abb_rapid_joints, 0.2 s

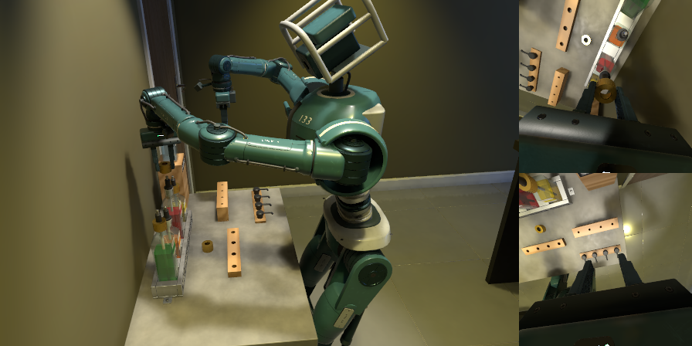R joints 127 79 -106 121 107 -104 43, 341 -344 330, 0 0 -100, 1 -100 0, 46. L joints 96 -10 -80 47 88 -100 161, 526 -80 297, 0 0 -100, 97 23 0, 34. Torso joints 444. Base. Camera 307 1064 821, -5 -89 -45, -100 8 -3
T_ROB_R: MoveAbsJ [126.7,78.6,-106.0,121.2,106.6,-103.7,43.2], vmax, fine, tool0;
T_ROB_R: g_MoveTo 45.9;
T_ROB_L: MoveAbsJ [95.7,-9.7,-80.5,47.4,88.3,-100.3,160.6], vmax, fine, tool0;
T_ROB_L: g_MoveTo 34.2;
Set_torso [444.4];
Set_base [0.0,0.0,0.0];

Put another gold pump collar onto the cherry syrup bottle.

T_ROB_L: MoveAbsJ [95.2,-9.6,-80.6,47.8,88.1,-100.0,160.8], vmax, fine, tool0;
T_ROB_L: g_MoveTo 24.2;
Set_base [-0.1,0.1,0.0];
